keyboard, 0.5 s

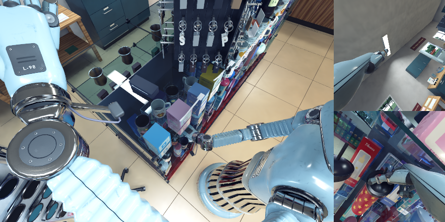R 20 963 379, -17 98 13, -69 -21 70, 46, tips 76 62 112, 28 123 133, 7 125 127, -9 58 72, -21 59 66. L -247 169 273, -51 57 65, 11 79 -61, 54, tips 57 -141 61, 29 -204 87, 5 -218 91, -20 -206 88, -45 -176 76. Camera 1428, -5 87 49, 100 5 0

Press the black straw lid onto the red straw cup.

R> d2 f1 s1 thumb -1 -3 1 middle -1 -2 0 L> x1
